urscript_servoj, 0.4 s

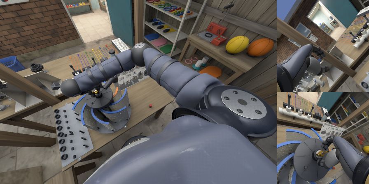R joints 81 2 -99 90 50 -102 123, 514 38 1080, 0 0 -100, 82 -57 1, 51, tips 13 15 124, 23 79 125, 6 83 125, -10 41 60, -22 40 54. L joints 102 61 -129 73 135 0 -43, 710 463 1155, 50 9 -86, -84 29 -46, 34, tips 15 -22 124, 23 -71 125, 6 -71 126, -10 -40 66, -22 -39 60. Torso joints 879. Base. Head -30 58. Camera 109 -35 1576, 46 -27 -85, -51 -86 0
servoj([1.4159, 0.0430, -1.7207, 1.5789, 0.8731, -1.7874, 2.1474]) # right
rq_move(120) # right
set_thumb([0.013, 0.015, 0.124]) # right
set_index([0.023, 0.079, 0.125]) # right
set_middle([0.006, 0.083, 0.125]) # right
set_ring([-0.010, 0.041, 0.060]) # right
set_little([-0.022, 0.040, 0.054]) # right
servoj([1.7816, 1.0566, -2.2486, 1.2678, 2.3488, 0.0041, -0.7481]) # left
rq_move(164) # left
set_thumb([0.015, -0.022, 0.124]) # left
set_index([0.023, -0.071, 0.125]) # left
set_middle([0.006, -0.071, 0.126]) # left
set_ring([-0.010, -0.040, 0.066]) # left
set_little([-0.022, -0.039, 0.060]) # left
set_torso([0.879])
set_base([0.000, 0.000, 0.0000])
set_head([-0.5307, 1.0140])

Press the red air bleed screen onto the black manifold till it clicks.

servoj([1.4414, 0.1320, -1.7517, 1.7006, 0.8079, -1.6213, 1.9414]) # right
rq_move(119) # right
set_thumb([0.014, 0.014, 0.124]) # right
set_index([0.024, 0.080, 0.125]) # right
set_middle([0.006, 0.080, 0.126]) # right
set_ring([-0.010, 0.041, 0.065]) # right
set_little([-0.021, 0.039, 0.060]) # right
servoj([1.7901, 1.0563, -2.2603, 1.2725, 2.3503, 0.0085, -0.7461]) # left
set_middle([0.006, -0.071, 0.125]) # left
set_little([-0.021, -0.039, 0.059]) # left
set_base([0.000, 0.000, 0.0005])
